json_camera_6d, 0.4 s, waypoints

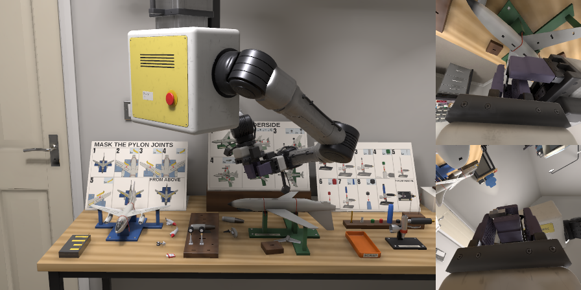R 132 92 1497, -81 25 -53, 52 -11 -85, 54. L 128 101 1493, 27 96 4, 81 -25 53, 18. Base. Camera 643, 0 -98 -21
{"right": {"position": [0.132, 0.092, 1.497], "rotation": [0.269, 0.963, 0.036, 0.520, -0.113, -0.847], "gripper": 0.054}, "left": {"position": [0.128, 0.101, 1.493], "rotation": [-0.516, 0.112, 0.849, 0.813, -0.250, 0.526], "gripper": 0.018}, "base": [0.000, 0.000, 0.000]}

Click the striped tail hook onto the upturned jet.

{"right": {"position": [0.132, 0.092, 1.497], "rotation": [0.269, 0.963, 0.036, 0.520, -0.113, -0.847], "gripper": 0.048}, "left": {"position": [0.128, 0.101, 1.493], "rotation": [-0.516, 0.112, 0.849, 0.813, -0.250, 0.526], "gripper": 0.002}, "base": [0.000, 0.000, 0.000]}
